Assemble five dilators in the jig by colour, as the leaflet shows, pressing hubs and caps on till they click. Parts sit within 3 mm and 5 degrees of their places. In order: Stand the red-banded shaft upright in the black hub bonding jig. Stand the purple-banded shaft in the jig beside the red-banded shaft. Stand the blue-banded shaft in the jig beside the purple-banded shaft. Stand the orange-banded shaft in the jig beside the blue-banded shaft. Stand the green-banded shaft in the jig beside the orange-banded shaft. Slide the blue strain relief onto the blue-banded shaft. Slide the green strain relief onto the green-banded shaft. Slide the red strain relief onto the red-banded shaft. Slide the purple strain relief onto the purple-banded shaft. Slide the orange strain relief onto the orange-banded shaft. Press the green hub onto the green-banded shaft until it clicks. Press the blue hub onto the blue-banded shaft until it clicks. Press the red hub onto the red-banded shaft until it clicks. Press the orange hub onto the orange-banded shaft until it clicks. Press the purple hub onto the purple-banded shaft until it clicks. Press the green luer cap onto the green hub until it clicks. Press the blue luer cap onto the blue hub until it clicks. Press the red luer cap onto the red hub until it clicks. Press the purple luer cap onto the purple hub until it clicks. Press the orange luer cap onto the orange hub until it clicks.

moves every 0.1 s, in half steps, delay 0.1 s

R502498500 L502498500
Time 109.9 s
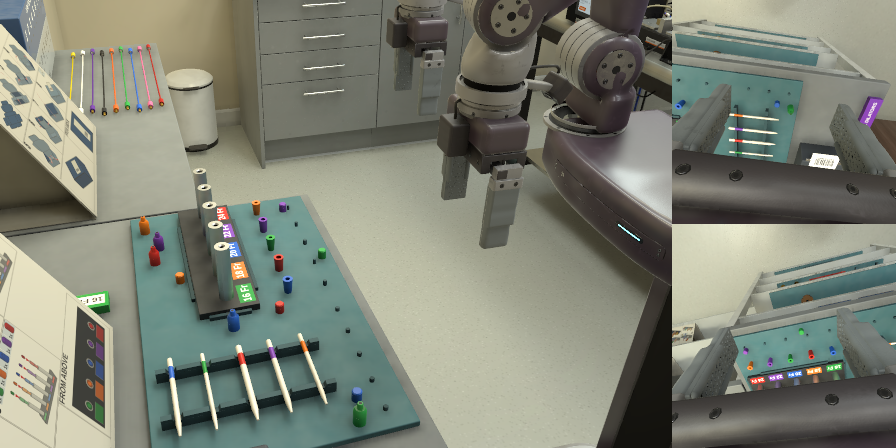C533 R531593487500600500526500404094e591502496 L541596407500600501527501404094e601504407

hold
R502500500 L502492500
Re494490499 L502486500e500488500
Re490482499 L502482500e498478500
Re486478498 L502478500e498474500
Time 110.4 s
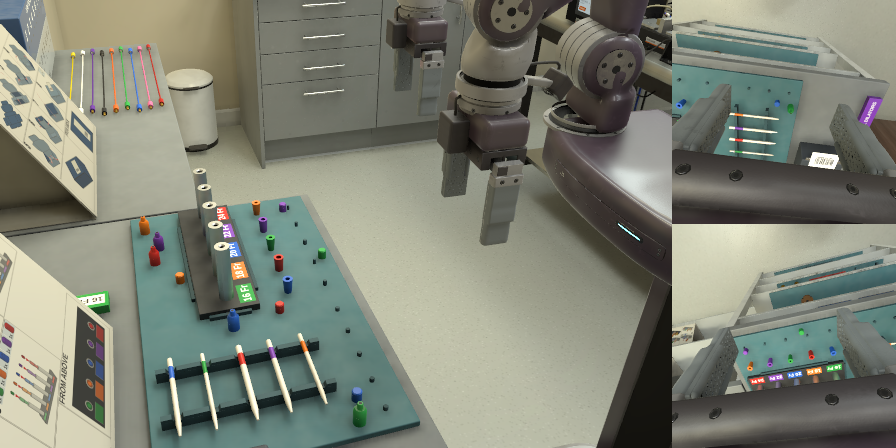C533 R531594487500600500526500404094e591501496 L541594407500600501527501404094e601504407

Re486476498 L502472500e500472500
Re484474498 L502466500e500468500
Re480470498 L504464500e500464500
Re478468497 L504462498e500462500
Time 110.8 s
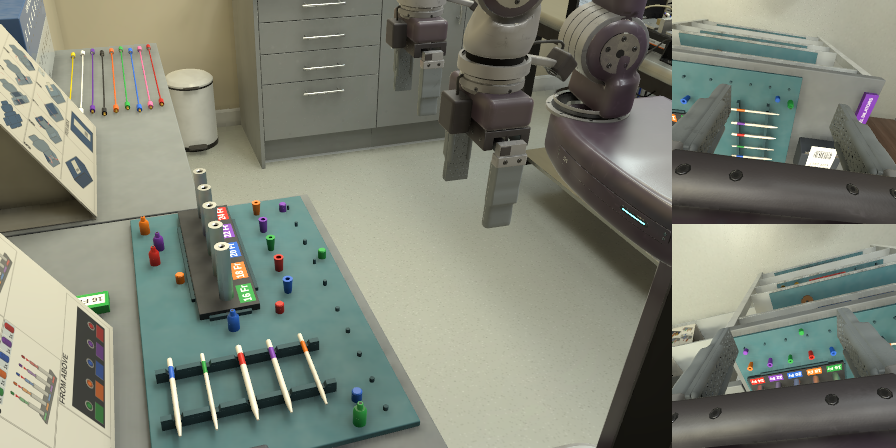C533 R531594487500600500526500403094e587496496 L540589407500600501527501404094e601497407

Re476468497 L502458498e500460500
Re476470497 L502456500e500460500
Re476470497 L502456500e502460500
Re476472497 L502456500e502460500
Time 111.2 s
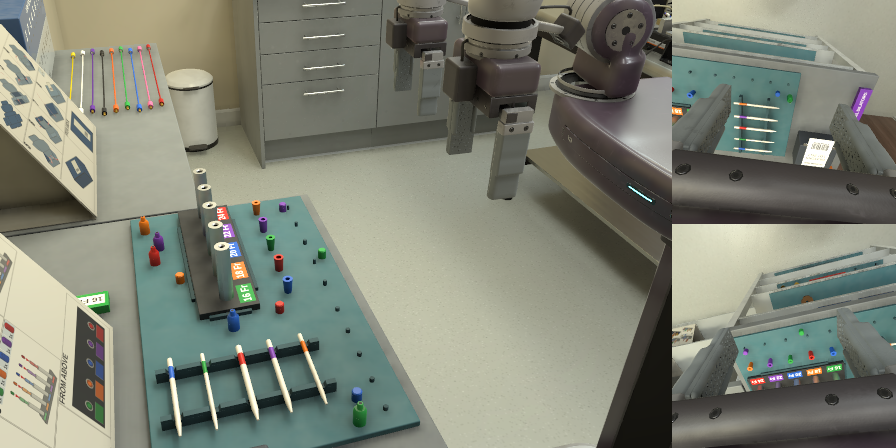C533 R531594487500600500526500403094e582489495 L541580407500600501527501404094e601489407

Re476474497 L502456500e502460500
Re474474497 L504458500e500460500
Re474474495 L504462500e500462500
Re474476495 L502464500e498464500
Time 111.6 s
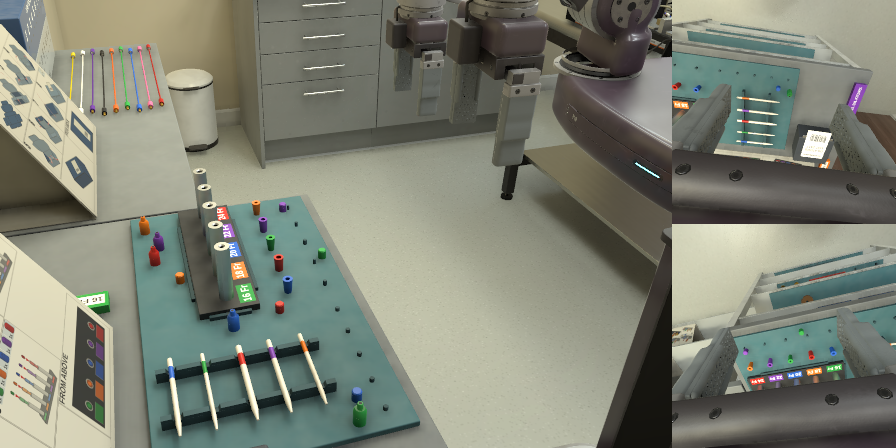C533 R531594487500600500526500403094e576483494 L541571407500600501527501404094e601480407

R502496498e476478497 L502468500e496464500
Re480480498 L502472500e498468500
R504496500e484486498 L502478500e500478500
Re490490499 L504482498e500484500
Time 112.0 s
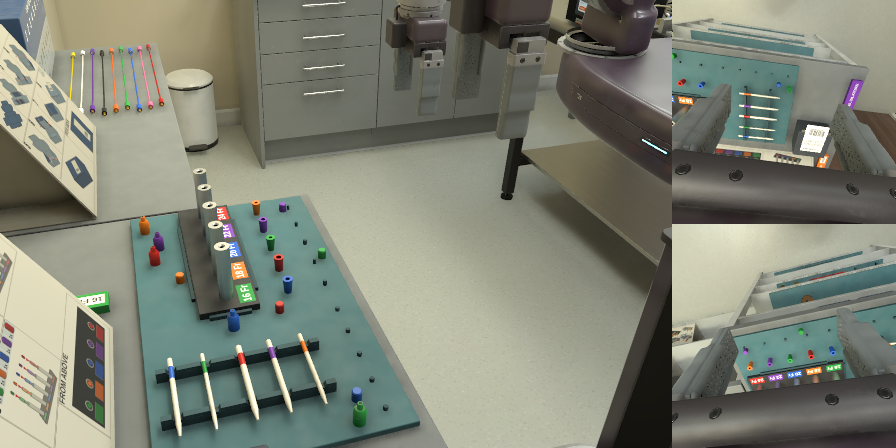C533 R531594487500600500526500403094e571479493 L540564407500600501527501404094e601473407

L504488498
L504494500
hold
hold
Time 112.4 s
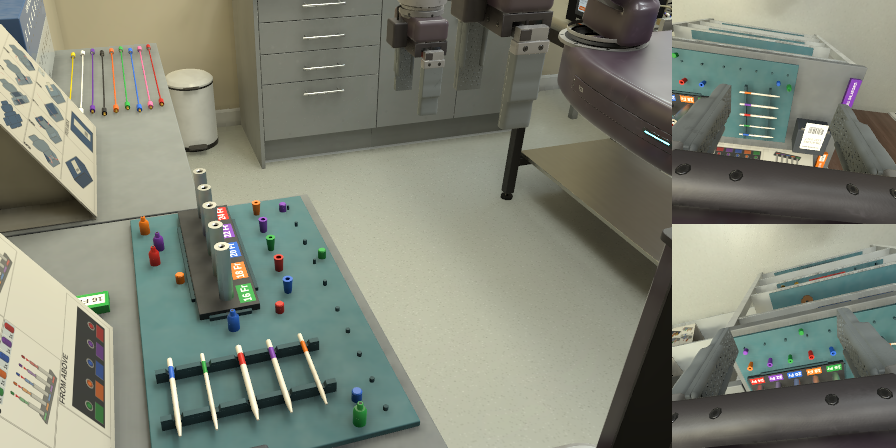C533 R531594487500600500526500403094e569478493 L541562407500600501527501404094e601470407

hold
R506506483500504500460 L533498476
R510514465500508500460 L564498453
R514518453500510502460 L584496439
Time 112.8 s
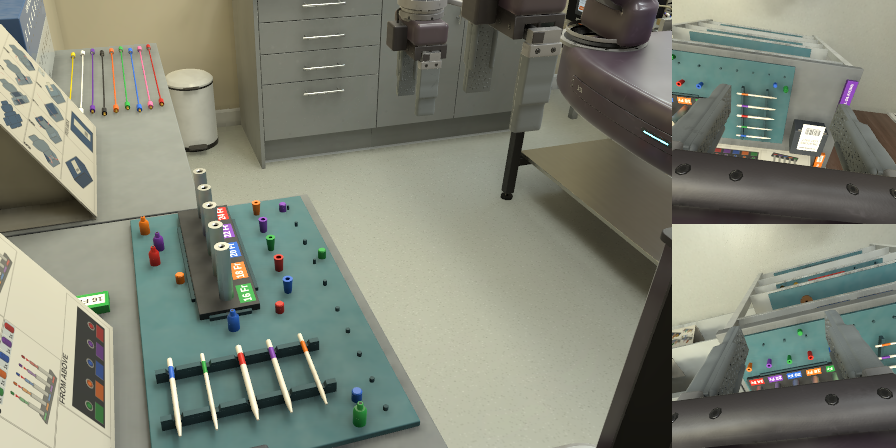C533 R531595485500600500524500403058e569478492 L545562404500600501527501404094e603470406

R516520446500512502470 L591496432
R517522444500514500500 L593498430
R515522443498514500500 L591500432
R512522445498512500500 L590498434
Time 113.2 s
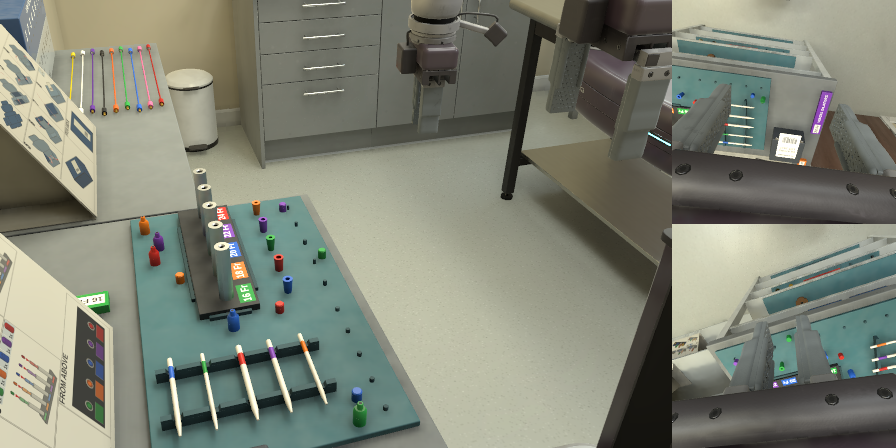C533 R535600473500600501515501401024e567481486 L563562389499600502527502404094e617467404

R512522449498512500500 L590498434496500498500
R511518459498510500500 L579498443
R510512469498508500500 L564498455
R504506482 L537498474
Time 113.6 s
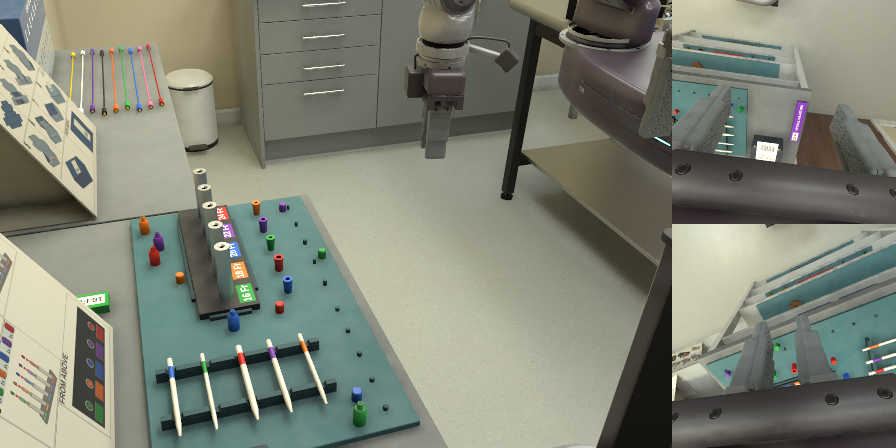C533 R537604463500600500507500400024e565484478 L580562376499600501527501404094e628466407

L515500492
hold
L500498502
hold
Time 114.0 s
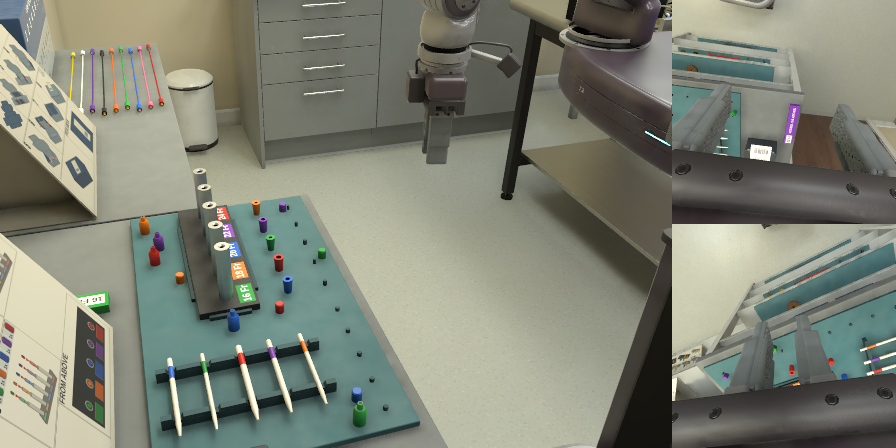C533 R537605461500600500506500400024e564485477 L583562373500600500527500404094e629466408

hold
R504498502 L504498500
hold
R504498502
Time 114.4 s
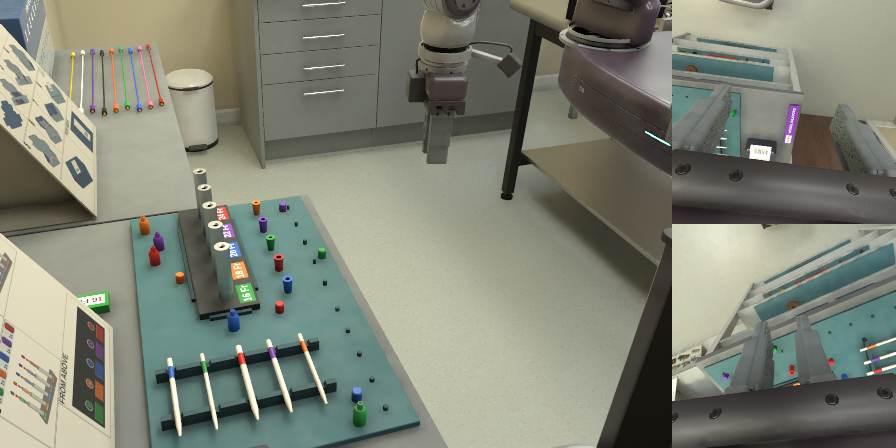C533 R537605462500600500506500400024e564485477 L583562373500600500527500404094e629466408

hold
hold
R500498500 L502498500
B503500500
B513500502
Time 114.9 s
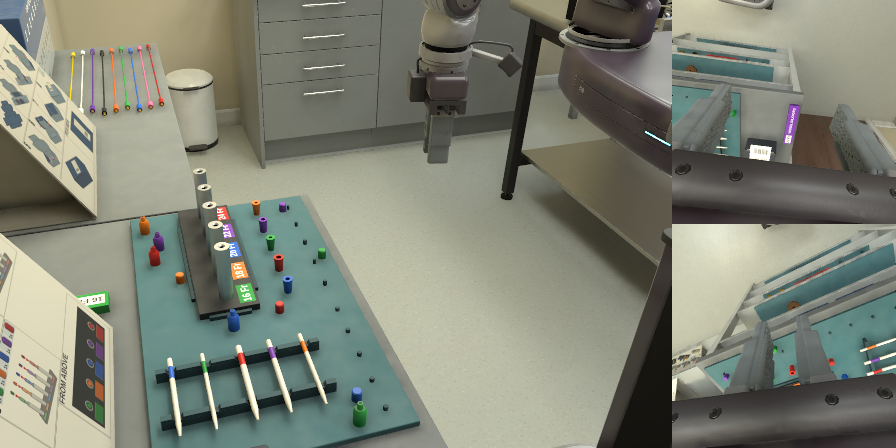C533 R537605462500600500506500400024e565485477 L583562373500600500527500404094e629466408

B526500504
B539500505
B548499506
B555499508
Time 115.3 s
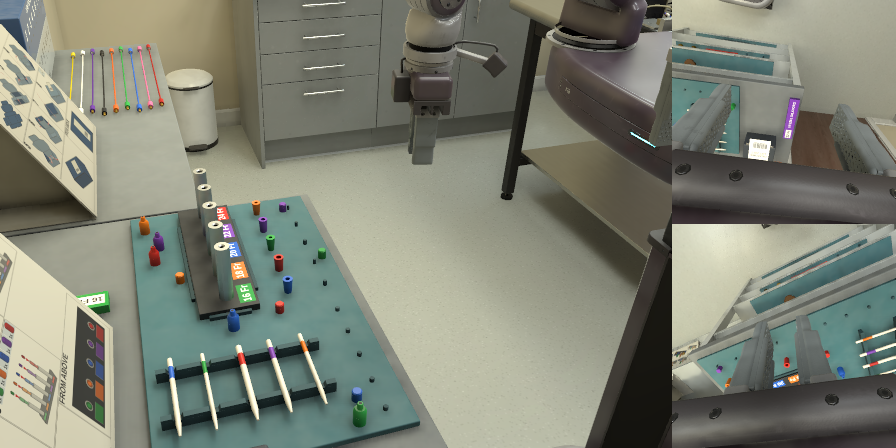C533 R529604458499600499507499400024e554485474 L576561371499600500528500404094e620466405

B556500508
B554500508
B549500507
B539500505
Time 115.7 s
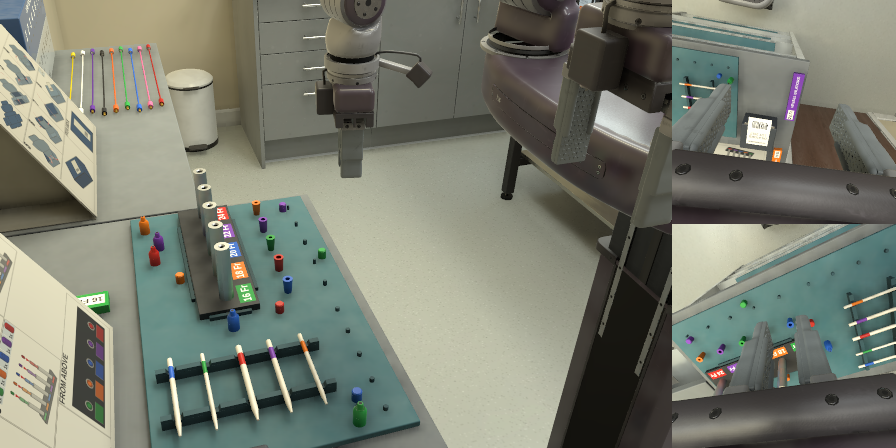C533 R504605449500600500509500400024e531485466 L553562363500600500530500405094e598466399

L508496503 B527500503
R508496503500500502500 B514500502
hold
hold
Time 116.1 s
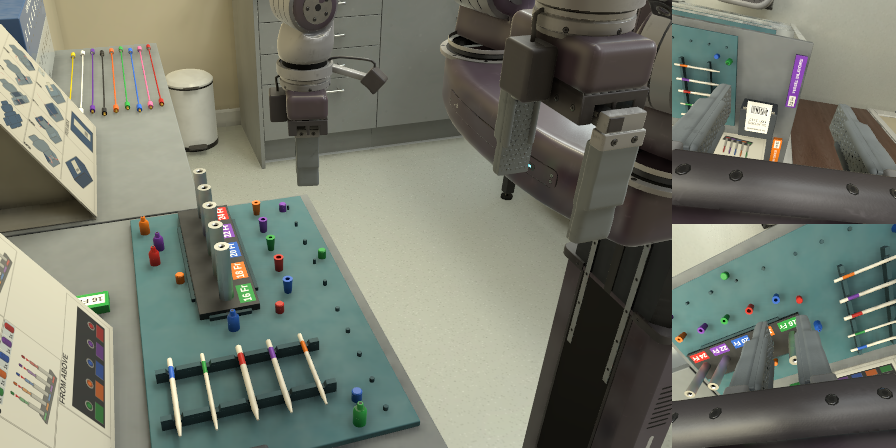C533 R492605444500600500510500401024e520484462 L541562358500600500531500405094e588466396

hold
hold
hold
hold
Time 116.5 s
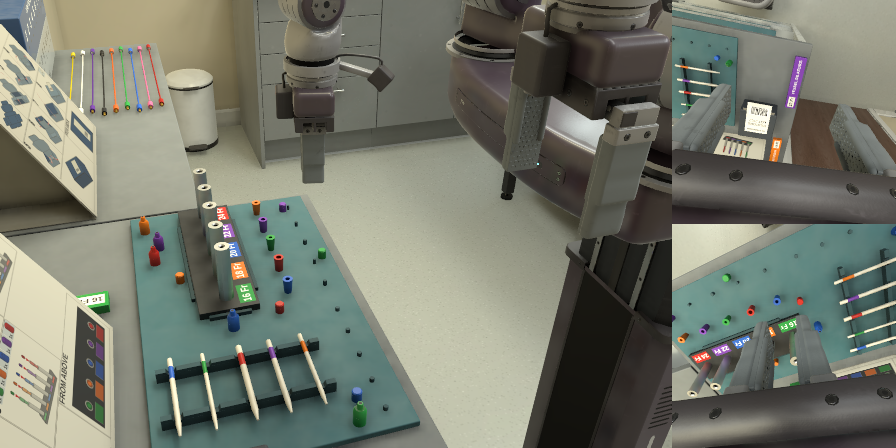C533 R493604445499600499510500401024e519485461 L543561359500600500531500405094e587466395

hold
R504498503
hold
hold
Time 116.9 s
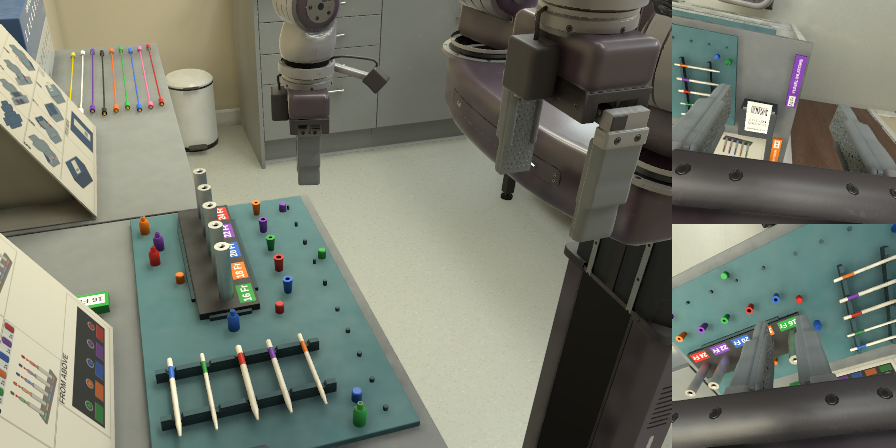C533 R492605445500600500510500401024e519485461 L542561358500600500531500405094e587466395

R498494498500508500500
R495488493498520498500
R490500486497528495500
R485522479497532495500
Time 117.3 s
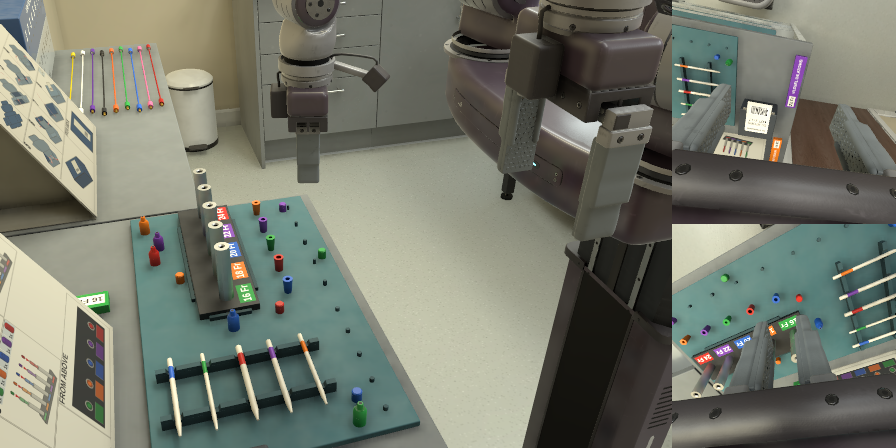C533 R492603444500600499503499400024e520484462 L543561359500600500531500405094e587466395

R480536472499534496500
R479540470499534496500
R479540470496534497500
R478540472496536497500
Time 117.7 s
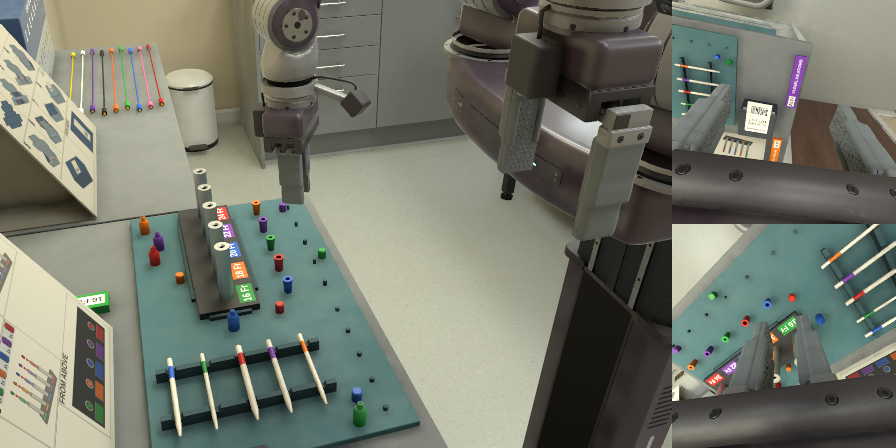C533 R488610438504600498478498402024e513491457 L543561359500600500531500405094e587466395

R480542472496536497500
R481540470496534497500
R479540470496534497500
R479540470494536497500
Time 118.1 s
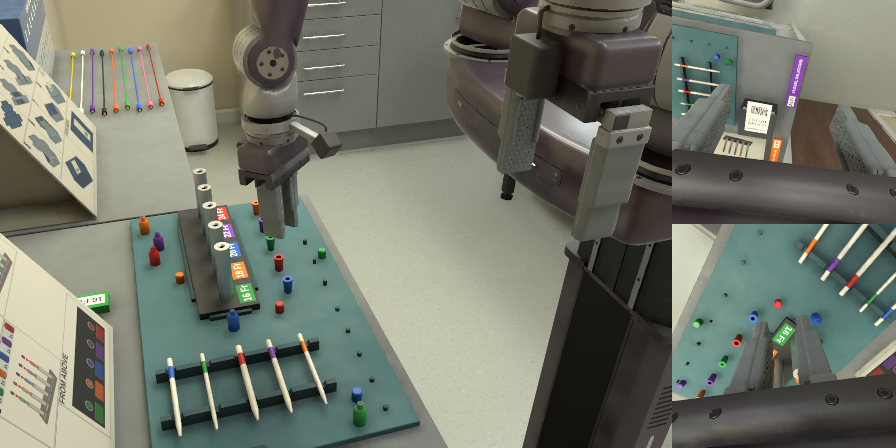C533 R483620432505600495453498412024e506500452 L542561359500600500531500405094e587466395

R479540470494536497500
R478540472496534497500
R478540472496534497500
R479540470496534497500
